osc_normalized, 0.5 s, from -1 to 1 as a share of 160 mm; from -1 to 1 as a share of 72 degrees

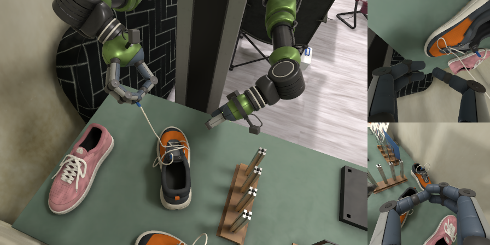R 492 -81 353, 75 47 -47, 65 -67 36, 0, tips 0 -5 129, 12 3 130, -12 6 131. L 373 86 173, -8 -53 -84, 83 -50 24, 12, tips 0 15 130, 12 -14 131, -12 -14 131. Base. Camera 810 71 790, -55 -8 -83, -22 98 4

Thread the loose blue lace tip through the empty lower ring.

[0.004, 0.076, 0.080, -0.043, 0.000, -0.020, 1.00, 0.000, 0.000, 0.000, 0.000, 0.000, 0.000, 0.000, 0.000, 0.000, 0.044, 0.072, 0.171, 0.009, -0.039, 0.001, 0.80, 0.000, 0.000, 0.000, 0.000, 0.000, 0.000, 0.000, 0.000, 0.000, 0.000, 0.000, 0.000]
